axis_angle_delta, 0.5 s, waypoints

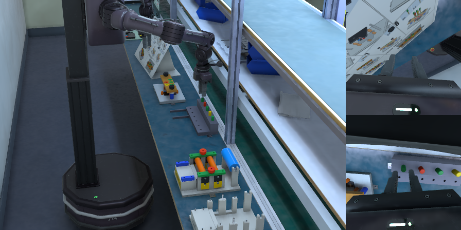R 487 -233 109, 0 0 -100, 18 -98 0, 25. L 300 344 158, 0 0 -100, -64 -76 0, 37. Base. Camera -104 -2467 1238, 17 86 -48, 98 -20 0

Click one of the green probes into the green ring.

right position: 0.1 -0.1 -0.6; rotation: -0.22 -0.69 -0.69 0.2
left position: 0.0 0.0 0.0
base: 0.0 0.0 0.0
